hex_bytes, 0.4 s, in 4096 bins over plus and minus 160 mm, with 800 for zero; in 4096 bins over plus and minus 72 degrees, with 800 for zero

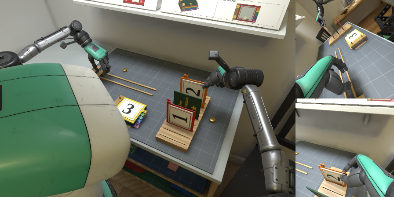R 191 500 553, -47 84 27, 48 -1 88, 0, tips 15 40 124, 17 55 125, 6 44 66, -10 42 58, -21 40 53. L -266 579 778, 1 100 -1, -88 1 48, 34, tips 15 -23 124, 23 -72 126, 6 -71 125, -10 -40 66, -22 -39 59. Base. Camera 667, -4 71 70, 100 6 0

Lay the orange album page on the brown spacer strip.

861809761800800800FFF80080080080080080080180E7EF8008008007FC80B7E9619A9790B7F27FD801A64800800800800800800800800800800800800800800800800800800
